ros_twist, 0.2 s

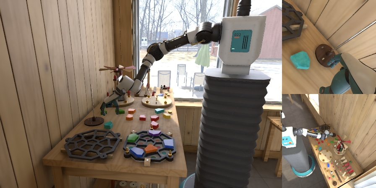R 239 -699 51, -6 -2 -100, 45 -89 -1, 65, tips 15 7 124, 24 87 125, 6 87 126, -10 40 66, -22 39 59. Base. Camera 1131 -130 489, -89 -36 -29, -37 93 0

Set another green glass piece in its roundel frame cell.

twist: {linear: {x: -0.134, y: -0.192, z: -0.001}, angular: {x: 0.02, y: 0.03, z: -0.10}}
gripper: {position: 0.065}
thumb: {thumb_x: 0.000, thumb_y: 0.000, thumb_z: 0.000}
index: {index_x: 0.000, index_y: 0.000, index_z: 0.000}
middle: {middle_x: 0.000, middle_y: 0.000, middle_z: 0.000}
ring: {ring_x: 0.000, ring_y: 0.000, ring_z: 0.000}
little: {little_x: 0.000, little_y: 0.000, little_z: 0.000}
cmd_vel: {linear: {x: 0.000, y: 0.000}, angular: {z: 0.00}}
